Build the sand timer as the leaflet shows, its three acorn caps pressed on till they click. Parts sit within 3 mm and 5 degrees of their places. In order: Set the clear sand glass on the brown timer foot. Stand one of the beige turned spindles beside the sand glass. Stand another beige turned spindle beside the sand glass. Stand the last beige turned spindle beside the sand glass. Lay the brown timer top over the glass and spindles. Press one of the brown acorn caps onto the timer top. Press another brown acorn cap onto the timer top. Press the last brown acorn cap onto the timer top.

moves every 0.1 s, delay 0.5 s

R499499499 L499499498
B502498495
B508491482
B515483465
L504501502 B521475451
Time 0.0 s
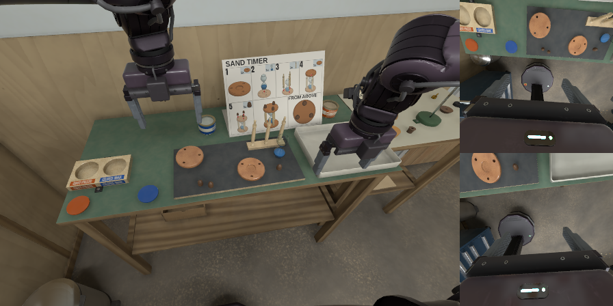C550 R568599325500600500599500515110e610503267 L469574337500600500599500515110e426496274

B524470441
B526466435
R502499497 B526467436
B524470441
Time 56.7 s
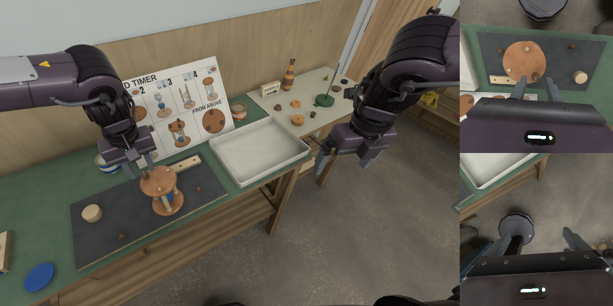C550 R568600325500600500599500515110e610503267 L442610329500600500412500453040e398519273

L482528470500514500500
L484530475500512500500
L487533480500511500500e487523491
L490533485500511500500e489529495
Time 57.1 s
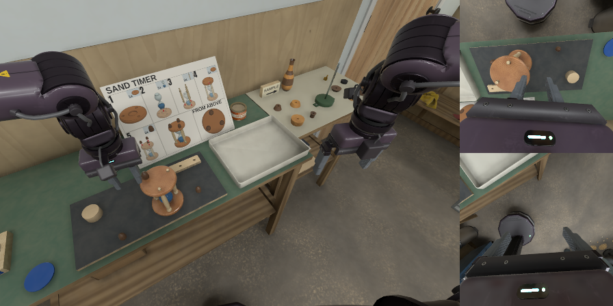C550 R568599325500600500599500515110e610503267 L434616316500600500404500471040e388521263

L492528490500509500500e492525497
L495521493500507500500e495519498
L498517496e498516501
L499513497
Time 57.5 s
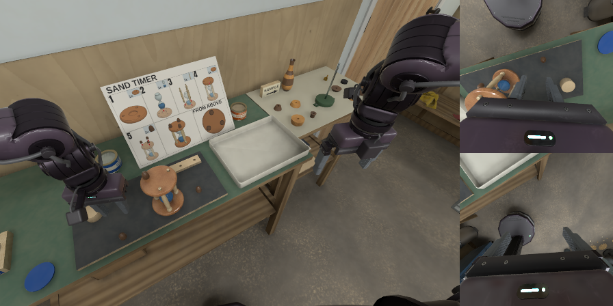C550 R568599325500600500599500515110e610503268 L427629305500600500400500490040e381529256

L500507498
hold
hold
hold
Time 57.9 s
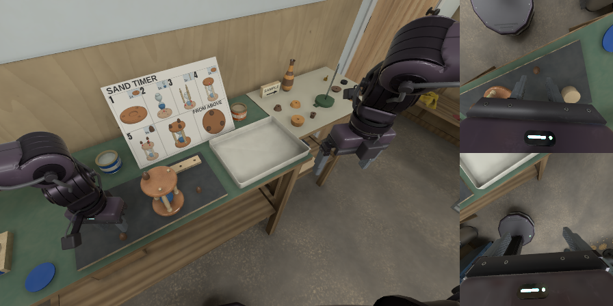C550 R568600325500600500599500515110e610503267 L425639302500600500400500501040e379539255

hold
hold
hold
L500508499
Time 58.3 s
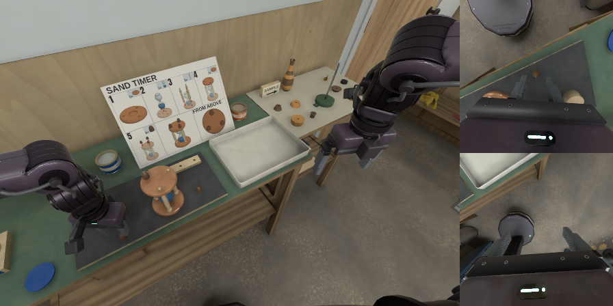C550 R568600325500600500599500515110e610503268 L425642302500600500400500501040e378540255

L500516499e502511506
L500517499e500516503
L500513500e501511504
L500507499
L500502499
hold
L500499498500500500460
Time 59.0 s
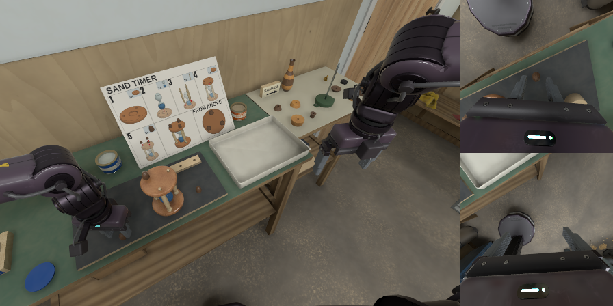C550 R568599325500600500599500515110e610503267 L425647302500600500400500501040e378543256

hold
hold
hold
hold
